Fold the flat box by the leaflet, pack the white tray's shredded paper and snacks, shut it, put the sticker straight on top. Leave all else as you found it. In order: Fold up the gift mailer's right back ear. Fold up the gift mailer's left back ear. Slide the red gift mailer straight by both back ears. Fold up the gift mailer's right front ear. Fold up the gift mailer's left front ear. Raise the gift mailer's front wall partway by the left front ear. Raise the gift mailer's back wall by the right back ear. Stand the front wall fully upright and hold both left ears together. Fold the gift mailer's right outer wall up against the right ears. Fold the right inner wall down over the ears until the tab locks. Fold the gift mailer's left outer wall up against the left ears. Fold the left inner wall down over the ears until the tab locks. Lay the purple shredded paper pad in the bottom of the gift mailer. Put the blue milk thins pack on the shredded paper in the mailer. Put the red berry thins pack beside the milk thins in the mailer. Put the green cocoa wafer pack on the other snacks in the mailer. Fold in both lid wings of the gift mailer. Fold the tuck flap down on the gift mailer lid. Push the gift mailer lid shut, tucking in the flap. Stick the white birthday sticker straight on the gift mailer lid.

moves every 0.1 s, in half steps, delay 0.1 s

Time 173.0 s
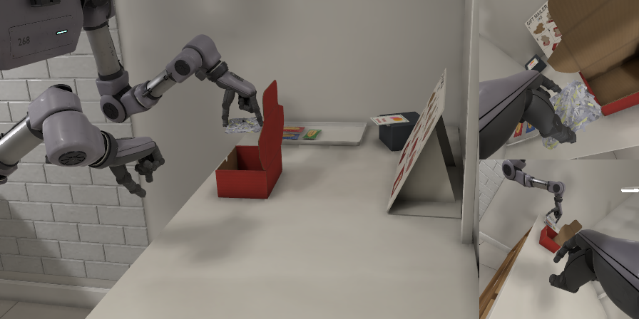C520 R439609514530592526544463582013t515527624i522566625m505544574r489540566l473538559e350597517 L491619642500600500401500514058t515502625i525403627m505455563r488457556l472460551e402608679

B499458456
Lt501495501i499506501 B499470468
B500486485
hold
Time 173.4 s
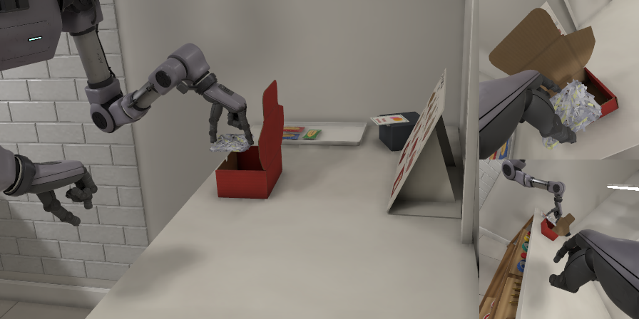C520 R422609495532592523551463577013t515527624i522566625m505544574r489540566l473538559e335597508 L485619617500600500403500523058t515502625i525404627m505455563r488457556l472460551e401608664

hold
hold
hold
hold
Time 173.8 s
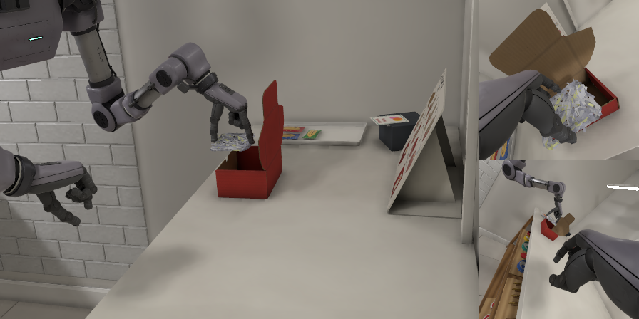C520 R422609496532592523551463577013t515527624i522566625m505544574r489540566l473538559e334598507 L486619618500600500403500523058t515502625i525404627m505455563r488457556l472460551e402608663

hold
L522508490500512500500
L541516482500524500500
L545526485500520500500
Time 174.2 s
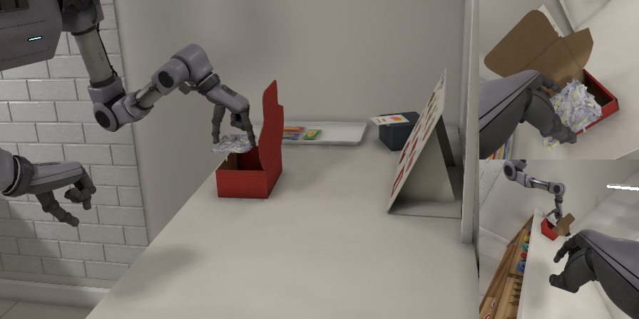C520 R422609496532592523551463577013t515527624i522566625m505544574r489540566l473538559e334597507 L488620616500600500404500529058t515502625i525404627m505455563r488457556l472460551e403608664

L534536490500510500500
L521544491
L513544494
L509544499
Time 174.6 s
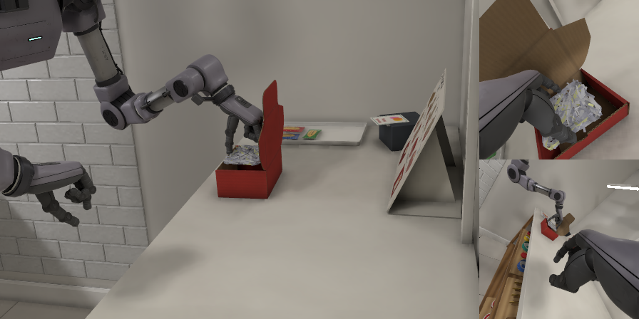C520 R422609495532592523551463577013t515527624i522566625m505544574r489540566l473538559e334598507 L495629614500600501407500536058t515502625i525404627m505455563r488457556l472460551e408607664

L503548501
L500552500
L500550500
L500538500
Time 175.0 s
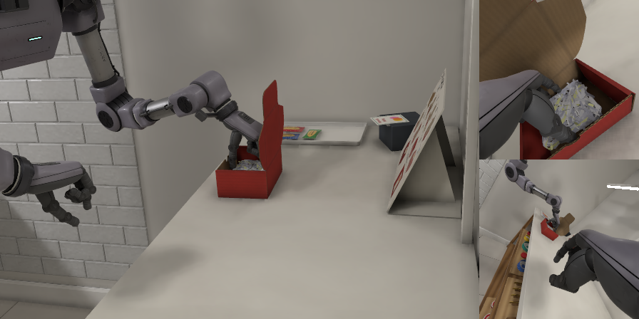C520 R422609496532592523551463577013t515527624i522566625m505544574r489540566l473538559e334597507 L496639614500600500407500535058t515502625i525404627m505455563r488457556l472460551e405608663

L500524500
L500518500
L500516500
L500510500
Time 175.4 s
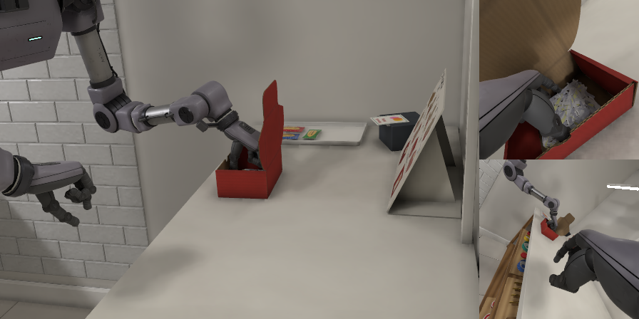C520 R422609496532592523551463577013t515527624i522566625m505544574r489540566l473538559e334597507 L496644614500600500407500535058t515502625i525404627m505455563r488457556l472460551e403608662

hold
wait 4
L501500502
hold
hold
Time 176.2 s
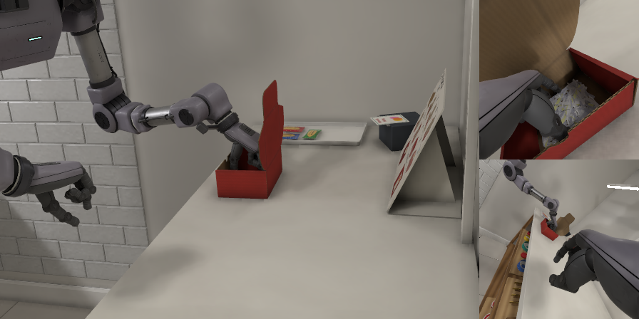C520 R422609496532592523551463577013t515527624i522566625m505544574r489540566l473538559e334597507 L496645614500600500406500535058t515502625i525404627m505455563r488457556l472460551e403608662

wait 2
Li500504501
Lt500495501i500503501m500501501
Li500504501r500501501
Lt500492501i499509502
Lt501486501i499515502
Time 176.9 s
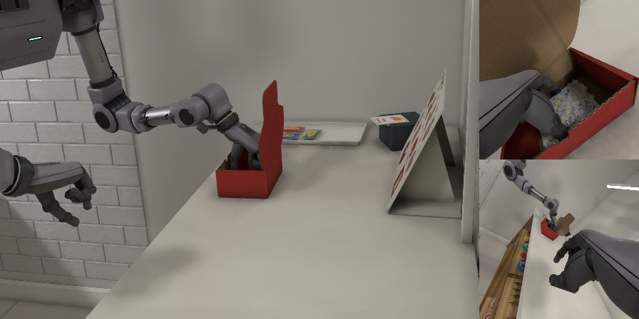C520 R422609496532592523551463577013t515527624i522566625m505544574r489540566l473538559e334597507 L496645614500600500406500535057t515502625i525403627m505455563r488457556l472460551e403608662

Lt501483501i499516502r500500499
Lm500499499
Lt501488501i499511501
Lt501496501i500504501m500501500r500500501
